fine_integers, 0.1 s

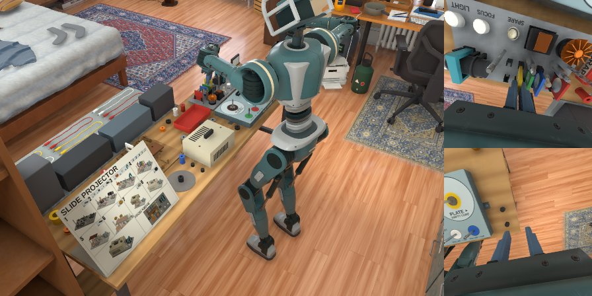R 390 -473 152, 1 0 -100, 26 -96 0, 31. L 587 5 86, 17 5 -98, -27 96 0, 5. Base. Camera -797 1195 1201, 55 -51 -67, -69 -73 -1
39033,-47312,15178,-31134,-4165,-84,3080,58660,467,8633,-4100,29400,405,473,0,0,0

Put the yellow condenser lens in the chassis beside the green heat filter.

39034,-47317,15193,-31129,-4166,-80,3080,58659,464,8017,-4091,29390,406,0,-1,4,1
